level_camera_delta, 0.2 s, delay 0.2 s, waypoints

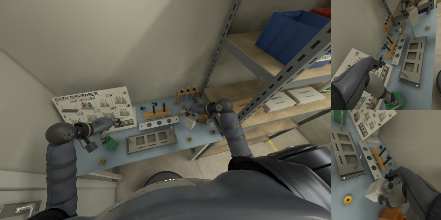R 169 583 351, 0 100 1, -76 0 65, 46, tips 15 17 124, 24 78 125, 6 78 125, -10 41 57, -21 41 52. L -267 529 224, 0 100 0, -52 0 -86, 96, tips 15 12 123, 21 -106 124, 4 -106 125, -13 -107 122, -28 -104 102. Base. Camera 739, 0 82 58, 100 0 0

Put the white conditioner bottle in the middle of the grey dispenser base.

R472415491500476500485t502531491i499485498m500484496r500502499l500500501 L499500500500501500500
